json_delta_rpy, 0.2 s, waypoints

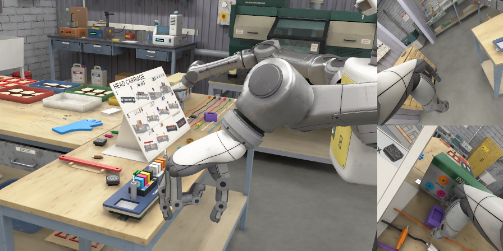R 742 -663 44, 1 0 -100, 98 -18 1, 43, tips 12 10 134, 16 90 135, 7 47 80, -11 43 71. L 433 510 229, 0 0 -100, -97 -24 0, 37, tips 13 -14 134, 16 -88 136, 7 -47 80, -11 -43 71. Base. Camera 348 1042 551, 17 -93 -31, -98 -20 5

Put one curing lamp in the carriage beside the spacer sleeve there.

{"right": {"position": {"x": 0.4, "y": -0.9, "z": -14.3}, "grip": 0.36, "thumb": {"thumb_x": 1.0, "thumb_y": 3.8, "thumb_z": 0.0}, "index": {"index_x": 0.0, "index_y": -5.9, "index_z": 0.0}, "middle": {"middle_x": 0.0, "middle_y": 0.0, "middle_z": 0.1}, "ring": {"ring_x": 0.0, "ring_y": -0.2, "ring_z": -0.6}}, "left": {"position": {"x": 0.4, "y": -0.3, "z": 0.0}, "thumb": {"thumb_x": 0.3, "thumb_y": 0.4, "thumb_z": 0.0}, "index": {"index_x": -0.3, "index_y": -0.3, "index_z": 0.0}, "middle": {"middle_x": 0.0, "middle_y": 0.0, "middle_z": 0.1}, "ring": {"ring_x": 0.0, "ring_y": 0.0, "ring_z": 0.1}}}
